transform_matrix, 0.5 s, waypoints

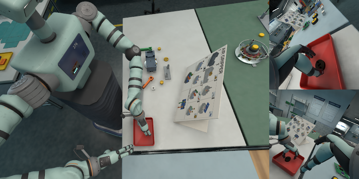R 387 -308 1086, 14 50 -85, 88 32 34, 81, tips 13 -10 103, 18 89 104, 3 90 105. L 438 -168 889, 0 0 -100, -77 64 0, 52, tips 12 -9 104, 18 -73 105, 4 -75 105. Base. Camera 527 -308 1714, -24 40 -88, 94 31 -12
right matrix: -0.447 0.883 0.143 0.387 0.800 0.324 0.505 -0.308 0.399 0.340 -0.851 1.086; gripper: 0.081; thumb: 0.013 -0.010 0.103; index: 0.018 0.089 0.104; middle: 0.003 0.090 0.105
left matrix: -0.636 -0.772 0.000 0.438 -0.772 0.636 0.002 -0.168 -0.001 0.001 -1.000 0.889; gripper: 0.052; thumb: 0.012 -0.009 0.104; index: 0.018 -0.073 0.105; middle: 0.004 -0.075 0.105
base: 0.000 0.000 0.000

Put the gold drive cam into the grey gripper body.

right matrix: -0.447 0.883 0.143 0.387 0.801 0.324 0.504 -0.307 0.399 0.340 -0.852 1.086
left matrix: -0.513 -0.858 0.002 0.435 -0.858 0.513 0.004 -0.095 -0.005 0.001 -1.000 0.929; gripper: 0.047; thumb: 0.013 -0.009 0.104; index: 0.018 -0.069 0.105; middle: 0.004 -0.070 0.105
